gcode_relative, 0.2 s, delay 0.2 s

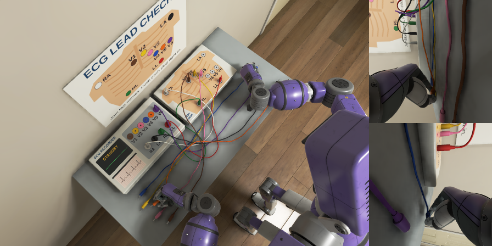R 538 -378 25, 0 -82 -57, 100 -6 8, 1, tips 14 36 125, 16 58 125, 7 45 63, -10 43 56. L 482 324 25, 26 78 -57, -96 27 -8, 1, tips 15 -36 124, 16 -59 125, 6 -45 63, -10 -43 56. Base. Camera 401 243 1054, 20 -21 -96, -75 -66 -1

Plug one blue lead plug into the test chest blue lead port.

T1 G91 G1 X1.5 Y1.6 Z9.6 A2.1 B-0.1 C0.0 S0.0
T1 M100 (index) 0.9 -1.6 -0.8
T1 M100 (middle) 0.0 0.0 -1.2
T1 M100 (ring) 0.0 0.0 -1.1
T2 G91 G1 X3.2 Y-2.6 Z10.5 A-2.5 B0.5 C0.0 S0.0
T2 M100 (thumb) -0.9 -0.8 -0.1
T2 M100 (index) 0.2 1.8 -1.2
